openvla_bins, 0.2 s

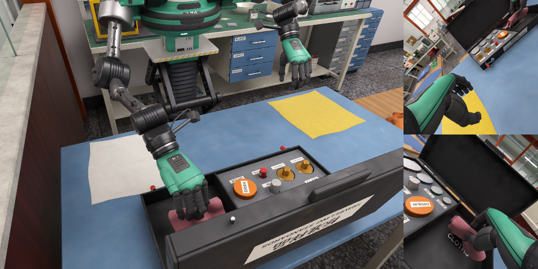R -10 162 570, 15 89 42, 59 26 -77, 0, tips 13 43 122, 17 58 125, 4 58 125, -13 52 122, -28 54 109. L 288 -175 873, 0 81 59, -30 -56 77, 55, tips 15 -12 125, 21 -81 125, 4 -82 125, -13 -82 121, -28 -85 109. Base. Camera 546, 1 -79 -61

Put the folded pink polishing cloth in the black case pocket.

125 129 139 130 126 128 0 128 128 128 128 128 128 128 128 128 128 128 128 128 128 128 128 128 128 128 128 128 147 128 128 128 128 128 128 128 128 128 128 128 128 128 128 128 128 128 128
